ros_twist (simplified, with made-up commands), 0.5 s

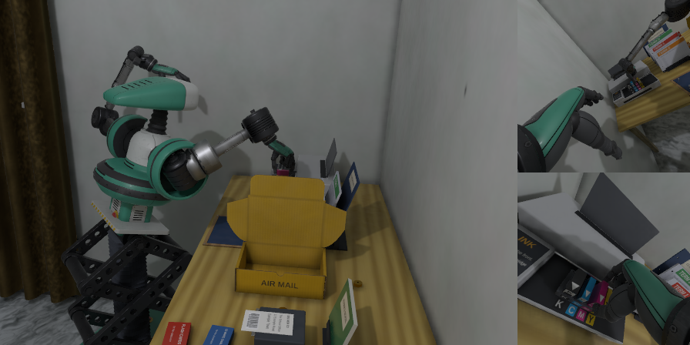R 607 -74 908, 0 0 -100, 75 -66 0, 28, tips 14 17 124, 14 75 125, 6 45 62, -10 43 56, -22 42 50. L 308 286 1189, 26 -17 -95, -79 53 -31, 96, tips 15 12 123, 21 -106 124, 4 -106 125, -13 -107 122, -28 -104 102. Base. Camera -518 -1509 1534, 54 77 -33, 83 -56 3

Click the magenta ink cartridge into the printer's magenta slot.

right_twist: {linear: {x: 0.000, y: 0.000, z: -0.021}, angular: {x: 0.00, y: 0.00, z: 0.00}}
right_gripper: {position: 0.011}
right_thumb: {thumb_x: 0.008, thumb_y: 0.065, thumb_z: -0.032}
right_index: {index_x: 0.012, index_y: -0.062, index_z: -0.035}
right_middle: {middle_x: 0.000, middle_y: -0.001, middle_z: 0.003}
right_ring: {ring_x: -0.002, ring_y: -0.001, ring_z: 0.002}
right_little: {little_x: 0.000, little_y: -0.001, little_z: 0.003}
left_twist: {linear: {x: 0.000, y: 0.000, z: 0.000}, angular: {x: 0.00, y: 0.00, z: 0.00}}
left_gripper: {position: 0.096}
left_thumb: {thumb_x: 0.000, thumb_y: 0.000, thumb_z: 0.000}
left_index: {index_x: 0.000, index_y: 0.000, index_z: 0.000}
left_middle: {middle_x: 0.000, middle_y: 0.000, middle_z: 0.000}
left_ring: {ring_x: 0.000, ring_y: 0.000, ring_z: 0.000}
left_little: {little_x: 0.000, little_y: 0.000, little_z: 0.000}
cmd_vel: {linear: {x: 0.000, y: 0.000}, angular: {z: 0.000}}
